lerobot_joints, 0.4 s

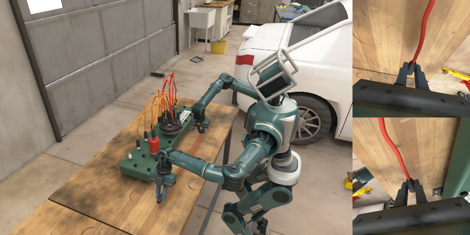R joints 108 -2 -107 83 107 -96 -11, 417 13 79, 0 -35 -94, 100 2 -1, 18. L joints 118 81 -119 91 74 -93 -81, 411 576 79, -1 35 -94, -100 -1 1, 18. Torso joints 338. Base. Camera 2 1257 990, 36 -77 -53, -91 -41 -2
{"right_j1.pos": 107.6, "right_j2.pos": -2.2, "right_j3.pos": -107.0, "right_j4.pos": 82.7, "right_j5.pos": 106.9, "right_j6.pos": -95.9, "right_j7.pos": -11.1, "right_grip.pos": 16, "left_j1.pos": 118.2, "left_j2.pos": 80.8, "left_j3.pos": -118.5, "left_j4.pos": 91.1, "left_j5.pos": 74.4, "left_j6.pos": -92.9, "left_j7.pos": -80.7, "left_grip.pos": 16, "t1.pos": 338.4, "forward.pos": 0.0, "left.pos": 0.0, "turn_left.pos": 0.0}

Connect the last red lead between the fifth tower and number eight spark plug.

{"right_j1.pos": 111.2, "right_j2.pos": 4.7, "right_j3.pos": -102.0, "right_j4.pos": 90.2, "right_j5.pos": 106.1, "right_j6.pos": -89.9, "right_j7.pos": -1.2, "right_grip.pos": 0, "left_j1.pos": 116.8, "left_j2.pos": 75.3, "left_j3.pos": -114.5, "left_j4.pos": 78.9, "left_j5.pos": 86.3, "left_j6.pos": -90.5, "left_j7.pos": -79.5, "left_grip.pos": 0, "t1.pos": 338.5, "forward.pos": 0.0, "left.pos": 0.0, "turn_left.pos": 0.0}
